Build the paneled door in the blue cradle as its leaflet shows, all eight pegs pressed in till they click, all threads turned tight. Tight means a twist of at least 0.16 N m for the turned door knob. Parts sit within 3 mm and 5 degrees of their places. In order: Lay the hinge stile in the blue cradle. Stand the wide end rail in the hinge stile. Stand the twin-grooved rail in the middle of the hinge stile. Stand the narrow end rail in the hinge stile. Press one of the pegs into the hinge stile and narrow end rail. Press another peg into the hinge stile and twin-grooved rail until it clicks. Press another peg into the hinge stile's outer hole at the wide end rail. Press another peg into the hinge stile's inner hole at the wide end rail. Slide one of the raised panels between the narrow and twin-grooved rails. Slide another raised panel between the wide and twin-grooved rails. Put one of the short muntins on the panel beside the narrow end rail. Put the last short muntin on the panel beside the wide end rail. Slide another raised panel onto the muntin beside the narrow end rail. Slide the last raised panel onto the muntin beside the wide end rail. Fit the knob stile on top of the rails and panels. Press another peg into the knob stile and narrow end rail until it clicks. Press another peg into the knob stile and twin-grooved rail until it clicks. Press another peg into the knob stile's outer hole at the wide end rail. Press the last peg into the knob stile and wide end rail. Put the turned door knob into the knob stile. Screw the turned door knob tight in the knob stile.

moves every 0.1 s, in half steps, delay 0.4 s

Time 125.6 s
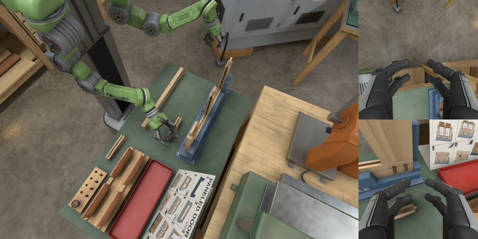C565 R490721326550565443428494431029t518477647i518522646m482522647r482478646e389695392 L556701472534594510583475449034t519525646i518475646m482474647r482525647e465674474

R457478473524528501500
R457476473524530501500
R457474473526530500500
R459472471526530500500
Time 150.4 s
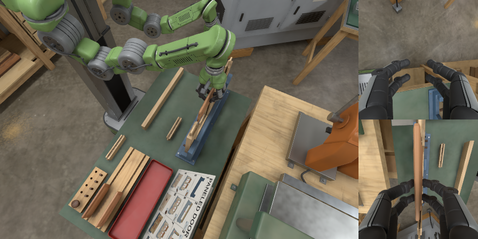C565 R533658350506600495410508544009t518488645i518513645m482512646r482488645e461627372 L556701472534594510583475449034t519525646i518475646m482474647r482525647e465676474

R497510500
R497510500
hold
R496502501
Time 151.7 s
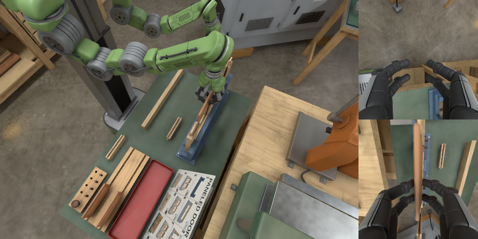C565 R533663350506600495410508544009t518488645i518513645m482512646r482488645e461632372 L556701472534594510583475449034t519525646i518475646m482474647r482525647e465676474

R497574500
R496574501
R497574500
R497572500
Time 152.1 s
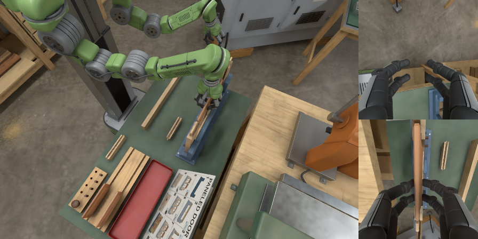C565 R533675350506600495410507544009t518488645i518513645m482512646r482488645e460643372 L556701472534594510583475449034t519525646i518475646m482474647r482525647e465676474

R497566500
R496556501
R497542500
R497528500
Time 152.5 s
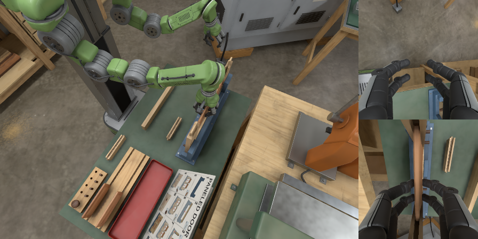C565 R533692350505600495410507544009t518488645i518513645m482512646r482488645e459655372 L556701472534594510583475449034t519525646i518475646m482474647r482525647e465676474

R497516500t500531481i500455465
R497508500
R497502500
hold
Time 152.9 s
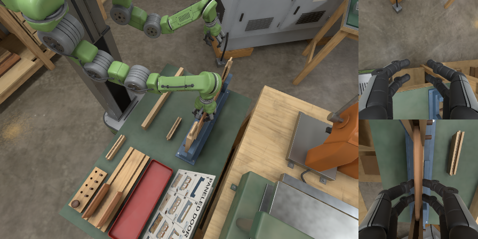C565 R532704350505600495410507544009t518488645i518513645m482512646r482488645e457663373 L556701472534594510583475449034t519525646i518475646m482474647r482525647e465676474

hold
Rt500517492i500473486m500474487r500525488
R497498500t500501500i500499500m500499500r500501500
Rt500499500i500501500m500501500r500499500
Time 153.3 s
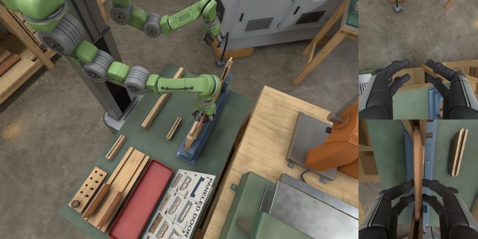C565 R532707350506600495410507544009t518488645i518513645m482512646r482487645e457665373 L556701472534594510583475449034t519525646i518475646m482474647r482525647e465676474

Rt500499500i500501500m500501500r500499500
R497496500t500499499i500501499m500501499r500499499
R497490500t500498499i500501499m500501499r500499499
R497474500t500493500i500506500m500507500r500493500
R496456501t500493501i500507501r500493501
R485444507i500505501r500495501
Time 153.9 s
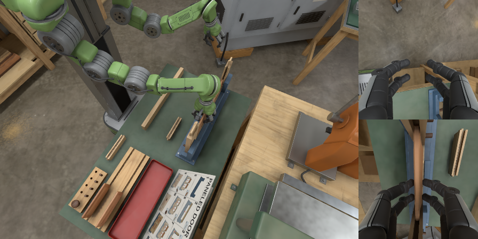C565 R532707350506600495410507544014t518486646i518516646m482515646r482485646e457664373 L556701472534594510583475449034t519525646i518475646m482474647r482525647e465676474

R473440514
R453446525t500499500
R435456532501502502500
R425474532503506500500
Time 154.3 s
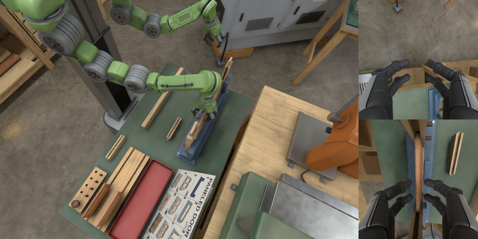C565 R532702350506600495410508544025t518480646i518521646m482520646r482480646e457662373 L556701472534594510583475449034t519525646i518475646m482474647r482525647e465676474

R423486529504510502500t500497500i500503500m500503500r500496500
R434498517504516502500
R448506503504524502500 L497500497
R461514490507532502500 L493502488
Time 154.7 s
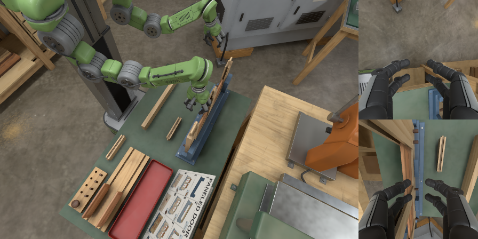C565 R524691355507600495411508544029t518478646i518522646m482522646r482478646e451659376 L556702472534594510583476449034t519525646i518475646m482474647r482525647e465676474

R469516481508538501500 L487504474498500501500
R474516477507538499500 L476508455
R474516477507538499500 L466512435498500504500
R472518479507538499500 L457516419497500505500
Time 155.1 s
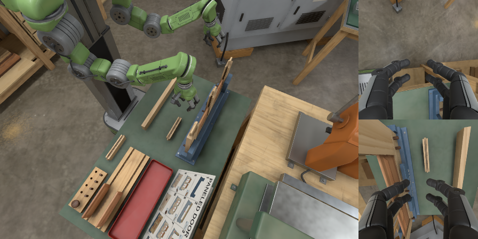C565 R509690359507600496418508557034t518475646i518525646m482525646r482475646e438661379 L555702472534594510583475449034t519525646i518475646m482474647r482525647e465676474

R471516477509538498500 L453518407497500505500
R471516480509538498500 L452520402497500505500
R471516480507538499500 L451520401495500507500
R471516480507538499500 L451520401494500505500
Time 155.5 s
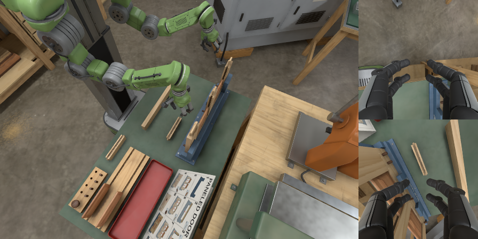C565 R504694354507600500438504578035t518475646i518525646m482525646r482474646e434664377 L550704460532594509583477450034t519525646i518475646m482474647r482525647e462677472

R469514481507538499500 L452518402494500505500
R466514481507538499500 L451518401495500507500
R468514480507538499500 L451520401495500507500
R468514480508538501500 L452520402494500505500
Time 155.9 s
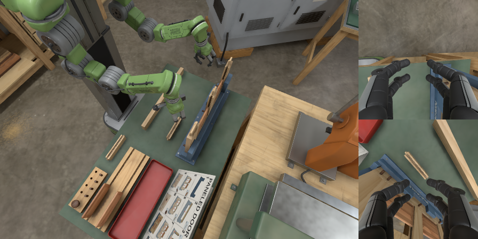C565 R498697350509600504462500593035t518475646i518525646m482525646r482474646e429667375 L540709439528596507584479450034t519525646i518475646m482474647r482525647e459679468

R469512481508536501500 L454518408494500505500
R480506488504522499500 L469510443
L488502482497500503500
hold
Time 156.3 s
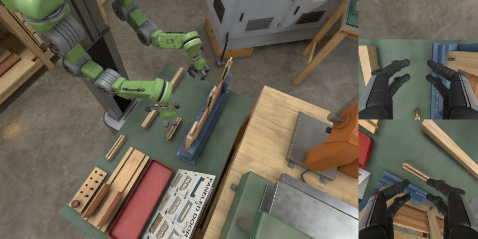C565 R492701345511599507490494599035t518475646i518525646m482525646r482474646e424671375 L529713418525597504585480451034t519525646i518475646m482474647r482525647e459680463

hold
hold
R498500501
R491502495503508500500 L488504479
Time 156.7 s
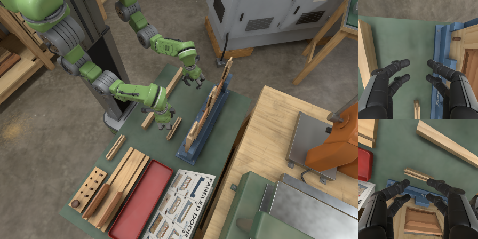C565 R488702343512599508504491600035t518475646i518525646m482525646r482474646e421673374 L524715407523597503586481452034t519525646i518475646m482474647r482525647e459680458

R476508486506524501500e484498500 L471514439497500503500
R467512478508534501500e474498500 L457518411497500505500
R464512475510538500500e473500501 L452520402497500505500
R464512475509538498500e477502500 L450520399497500505500e505500471
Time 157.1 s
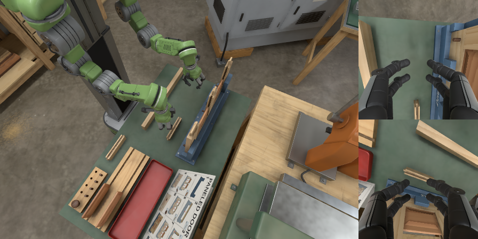C565 R488702343512599508504491600035t518475646i518525646m482525646r482474646e421673374 L524715407522597502586481452034t519525646i518475646m482474647r482525647e460680458

R464512475508538501500e477500500 L450518399494500505500e503492446
R464510475508538501500 L451518401494500505500
R464510475510538500500e480496501 L449520402495500507500
R464510475510538500500e480494501 L449518402495500507500e501488466
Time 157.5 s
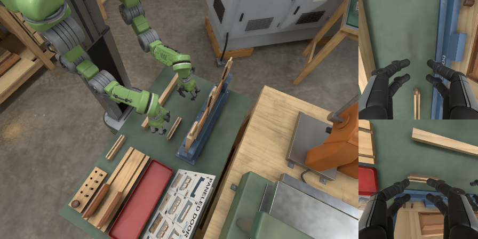C565 R482705338515598511529485595035t518475646i518525646m482525646r482474646e417673374 L515720389519598501586484452034t519525646i518475646m482474647r482525647e461680450

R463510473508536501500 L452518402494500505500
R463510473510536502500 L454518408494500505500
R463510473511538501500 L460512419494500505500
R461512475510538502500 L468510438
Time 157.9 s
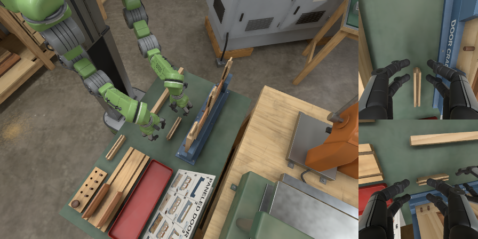C565 R475707333518597513551479583035t518475646i518525646m482525646r482474646e412673374 L506724370515599499587486453034t519525646i518475646m482474647r482525647e462678437

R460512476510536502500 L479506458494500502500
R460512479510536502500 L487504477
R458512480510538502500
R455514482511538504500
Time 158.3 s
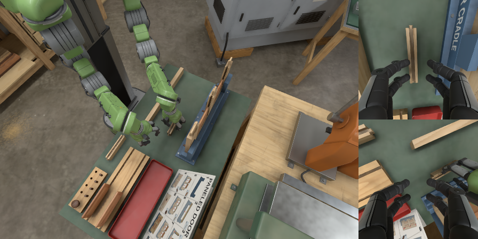C565 R468710327521596516572474564035t518475646i518525646m482525646r482474646e408674374 L496728350512599497588488454034t519525646i518475646m482474647r482525647e461673424

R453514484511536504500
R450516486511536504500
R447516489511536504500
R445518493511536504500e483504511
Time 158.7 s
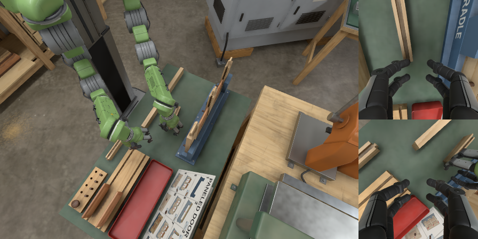C565 R458713321525595517589471536035t518475646i518525646m482525646r482474646e405677373 L493729343511599495588488454034t519525646i518475646m482474647r482525647e461671420

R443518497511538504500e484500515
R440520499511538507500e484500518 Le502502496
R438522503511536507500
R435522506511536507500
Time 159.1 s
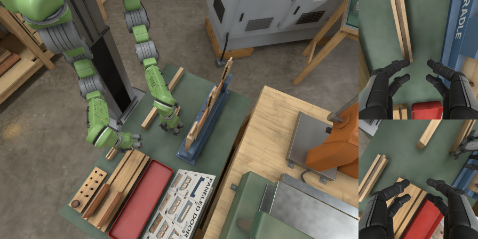C565 R447717318527595518595471508035t518475646i518525646m482525646r482474646e402679374 L493729343511599494588488454034t519525646i518475646m482474647r482525647e461671420

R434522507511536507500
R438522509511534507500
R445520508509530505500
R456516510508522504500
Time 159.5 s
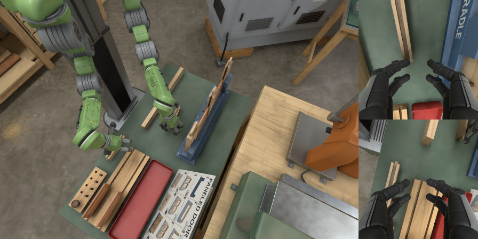C565 R434721317529594519595475479035t518475646i518525646m482525646r482474646e399679378 L493729343511599494588488454034t519525646i518475646m482474647r482525647e461671420

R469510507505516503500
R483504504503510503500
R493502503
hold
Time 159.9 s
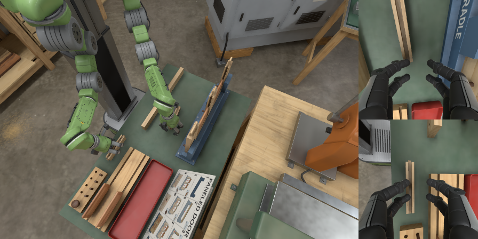C565 R422726319530594519587481455035t518475646i518525646m482525646r482474646e396681382 L493729343511599494588488454034t519525646i518475646m482474647r482525647e461671420

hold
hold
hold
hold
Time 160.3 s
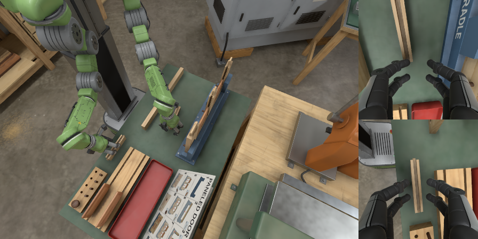C565 R419727319530594519584483449035t518475646i518525646m482525646r482474646e396682384 L493729343511599494588488454034t519525646i518475646m482474647r482525647e461671420

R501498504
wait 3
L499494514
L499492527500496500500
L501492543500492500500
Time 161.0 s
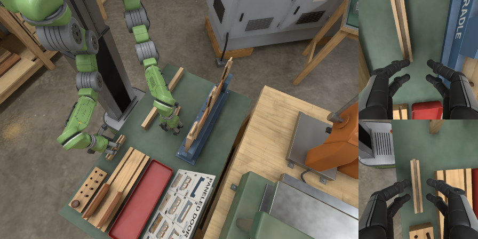C565 R419727320530594519585483449035t518475646i518525646m482525646r482474646e396682384 L493729343511599494588488454034t519525646i518475646m482474647r482525647e461671420

L501494553500490500500
L501498558500488500500
L502502557501488502500
L502504544503490500500
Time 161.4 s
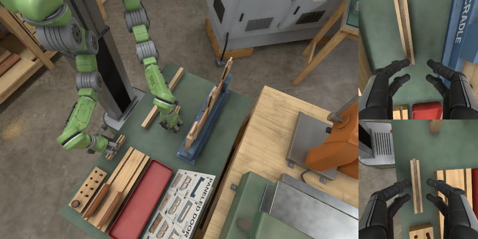C565 R419727319530594519585483449035t518475646i518525646m482525646r482474646e396682384 L493728346511599494588488455034t519525646i518475646m482474647r482525647e461673422

L504506530503492500500
L503504516
hold
hold
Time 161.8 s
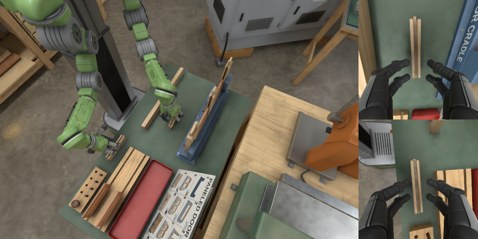C565 R419727320530594519585483450035t518475646i518525646m482525646r482474646e396682384 L494728359511599495592488463034t519525646i518475646m482474647r482525647e459678432

L500508503
L500520500
L500530500
L500532500497500500500t500498500i500502500m500503500r500497500
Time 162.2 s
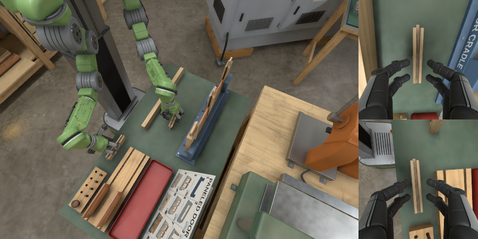C565 R419727319530594519585483449035t518475646i518525646m482525646r482474646e396682384 L494729361511599496593488466034t519525646i518475646m482474647r482525647e459680434

L501526502t500492500i500508500m500508500r500492500
L501514502t500489500i500512500m500512500r500488500
L500506503t500497500i500505499m500505499r500495499
R500498503 Lt500486494i500521491m500522491r500479491
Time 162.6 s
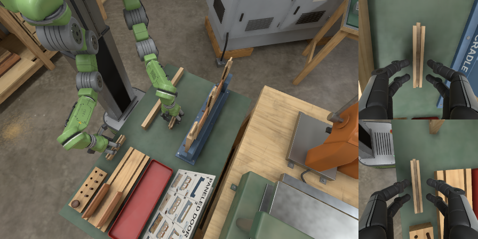C565 R419727320530594519585483449035t518475646i518525646m482525646r482474646e396682384 L495733361511599496593489465034t519525646i518475646m482474647r482525647e459681434

Lt500474486i500537478m500537478r500463478
Lt500467480i500545469m500545468r500454468
hold
L498494501r500456470
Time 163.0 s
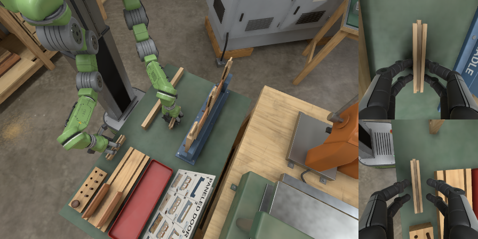C565 R419727320530594519585483449035t518475646i518525646m482525646r482474646e396682384 L495737361511599495593488466020t519518647i518482647m482482647r482518647e459682435

L498474501
L500450503t499470482
L500430503
L498426501
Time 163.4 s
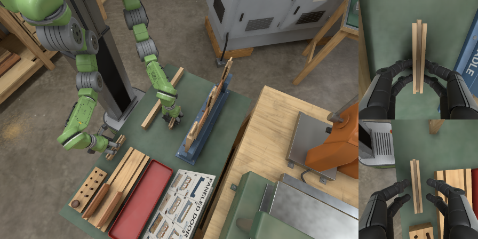C565 R419727320530594519585483449035t518475646i518525646m482525646r482474646e396682384 L495737361511599495593488466015t519515645i518484645m482484645r482515645e459682435

L498452501
L500482503
hold
hold
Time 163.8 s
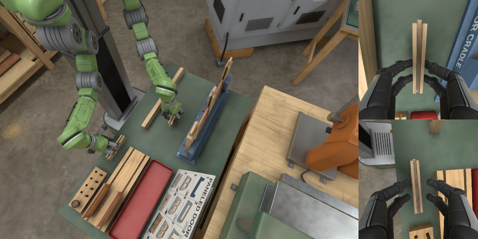C565 R419727320530594519585483449035t518475646i518525646m482525646r482474646e396682384 L495728361511599495593488466015t518515645i518484645m482484645r482515645e459680434

L507488505
L514474511
L528458519501500502500
L537444524503502500500
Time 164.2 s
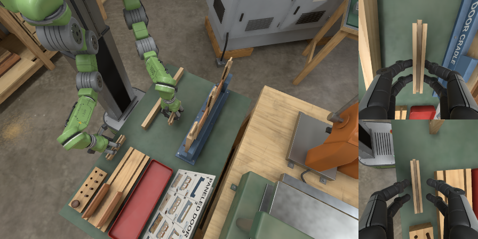C565 R419727320530594519585483449035t518475646i518525646m482525646r482474646e396682384 L495722361511599495593488466015t518515645i518484645m482484645r482515645e459677433

L551426528503504500500
L556416532501504502500
L559410535501504502500
L557410536501506502500
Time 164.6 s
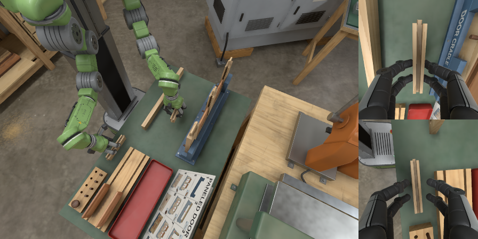C565 R419727320530594519585483449035t518475646i518525646m482525646r482474646e396682384 L498717363511599495593488465015t518515645i518484645m482484645r482515645e461675433

L555408536501506502500
L556406537501506502500
L557410536501506502500
L562414535501506502500
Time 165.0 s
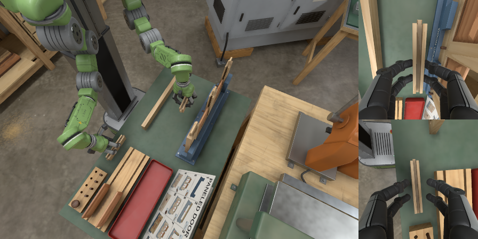C565 R419727320530594519585483449035t518475646i518525646m482525646r482474646e396682384 L511698370510599496592490462015t518515645i518484645m482484645r482515645e467665434

L571418530503504500500
L576426524503504500500
L579434518501504502500
Re500502500 L577446515501504502500e551426493
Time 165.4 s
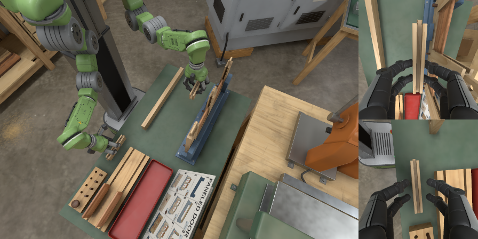C565 R419727320530594519585483449035t518475646i518525646m482525646r482474646e396682384 L524679377508600496590491458015t518515645i518484645m482484645r482515645e474650435

L564466513e543454493
L548488508
L528510506499500498500
L514520504
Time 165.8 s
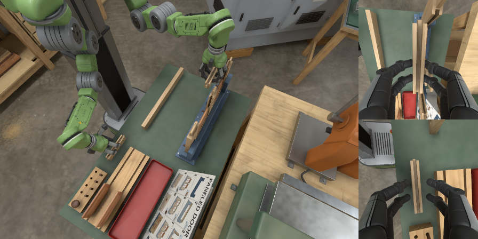C565 R419727320530594519585483449035t518475646i518525646m482525646r482474646e396682384 L540664381506600497589494455015t518515645i518484645m482484645r482515645e484634433

L503522503
L498516501
L497508503
hold
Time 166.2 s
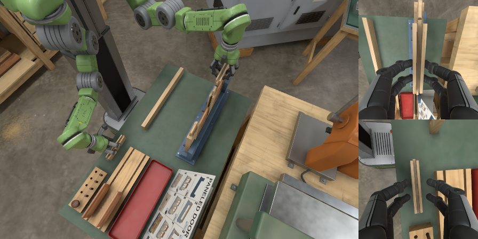C565 R419727320530594519585483450035t518475646i518525646m482525646r482474646e396682384 L549663382505600498589494454015t518515645i518484645m482484645r482515645e492627432

hold
L500502503502500499500
L498506504506500498500
L497508503
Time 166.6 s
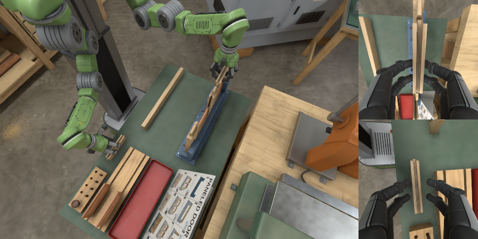C565 R419727320530594519585483449035t518475646i518525646m482525646r482474646e396682384 L550666382506600498589494454015t518515645i518484645m482484645r482515645e492631432

L497506503
L500506503
L500506503
L497506503
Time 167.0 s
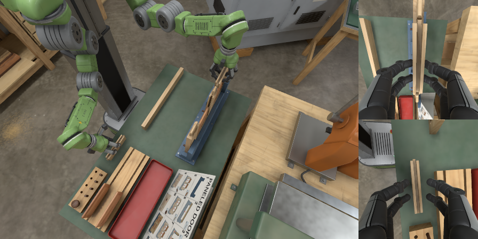C565 R419727320530594519585483449035t518475646i518525646m482525646r482474646e396682384 L550667383507600500589494454015t518515645i518484645m482484645r482515645e492631432

L496502501
L497500500
L498502501497500503500
L498506504t501470483i499545469m499545468r499457471
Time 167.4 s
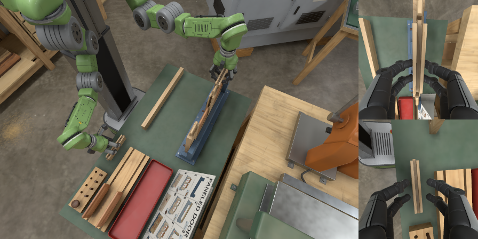C565 R419727320530594519585483449035t518475646i518525646m482525646r482474646e396682384 L550669382507600500589494454015t518515645i518484645m482484645r482515645e492632431

L499508506497500503500
L499508506
L499510506
L498510504497500500500
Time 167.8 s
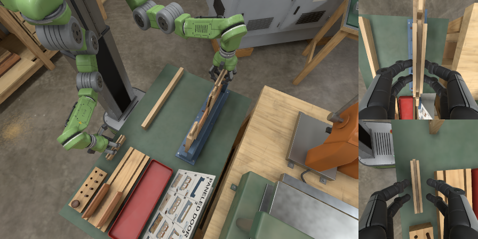C565 R419727320530594519585483449035t518475646i518525646m482525646r482474646e396682384 L549669382506600499589494454015t518515645i518484645m482484645r482515645e492633431

L500508503
L500502503
hold
hold
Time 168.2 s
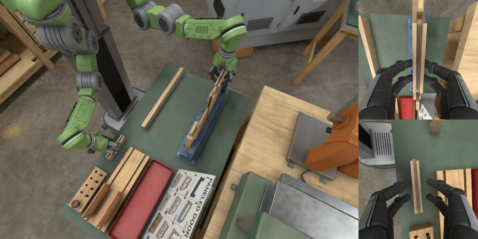C565 R419727320530594519585483449035t518475646i518525646m482525646r482474646e396682384 L549672382505600498589495454015t519515645i518484645m482484645r482515645e492635432

L497508503
L497520503
L500538503
L500552503
L498562504
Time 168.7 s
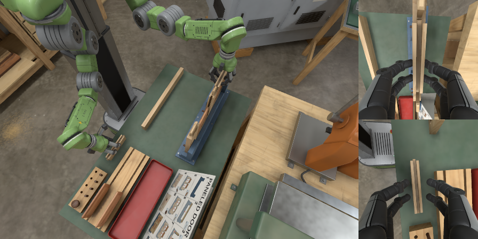C565 R419727320530594519585483449035t518475646i518525646m482525646r482474646e396682384 L550673382505600497589494454015t519515645i518484645m482484645r482515645e492636432

L498562504
L500552503500500500500
L500542503
L497532503
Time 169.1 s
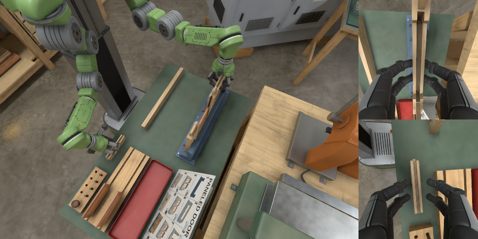C565 R419727320530594519585483449035t518475646i518525646m482525646r482474646e396682384 L549682382505600497589494454015t519515645i518484645m482484645r482515645e491642433

L497522503
L500510503
L500506503
hold
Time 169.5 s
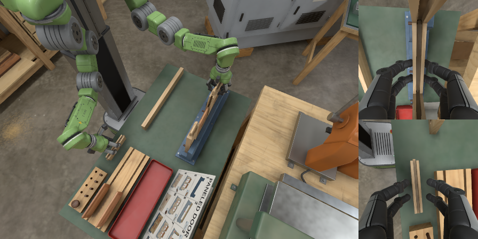C565 R419727320530594519585483449035t518475646i518525646m482525646r482474646e396682384 L550692382505600497589495454015t519515645i518484645m482484645r482515645e491650433

L498502504
hold
hold
R500508503 Lt500477488i499536479m499536478r499465480
R503520503 L500500503t500492497i500514495m500514495r500487495
